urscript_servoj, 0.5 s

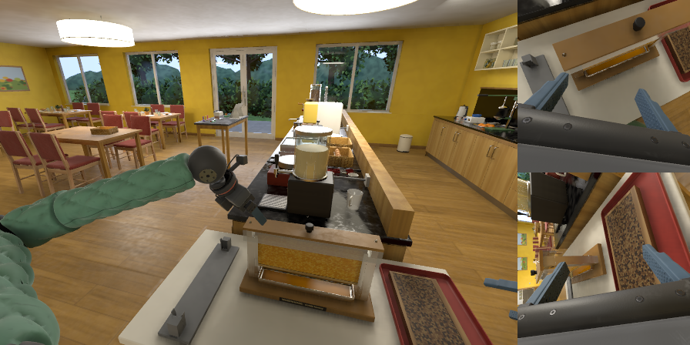R joints 32 35 -21 101 -102 66 26, 854 -202 965, 42 75 -51, 23 -63 -74, 110. L joints 12 81 4 138 76 -78 33, 586 414 1141, 55 -14 -82, -25 -97 0, 100. Torso joints 689. Camera 135 56 1488, 76 54 -36, 58 -81 0
servoj([0.5605, 0.6099, -0.3694, 1.7650, -1.7771, 1.1489, 0.4524]) # right
rq_move(0) # right
servoj([0.2072, 1.4066, 0.0674, 2.4013, 1.3261, -1.3677, 0.5810]) # left
rq_move(23) # left
set_torso([0.689])

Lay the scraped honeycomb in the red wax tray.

servoj([0.5601, 0.6137, -0.3662, 1.7694, -1.7723, 1.1515, 0.4533]) # right
servoj([0.2047, 1.4110, 0.0676, 2.4017, 1.3270, -1.3633, 0.5826]) # left
